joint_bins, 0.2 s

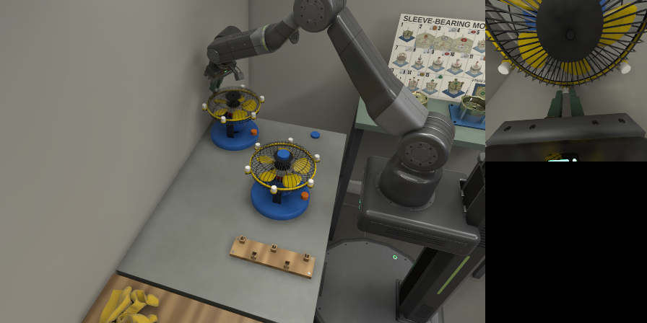R joints 14 56 57 -6 43 14, 752 -253 171, 36 -16 -92, 41 91 0, 14. Torso joints 482. Base. Camera 287 779 862, 24 -68 -69, -95 -31 -2

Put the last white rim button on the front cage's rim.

128 128 128 128 128 128 57 128 128 128 128
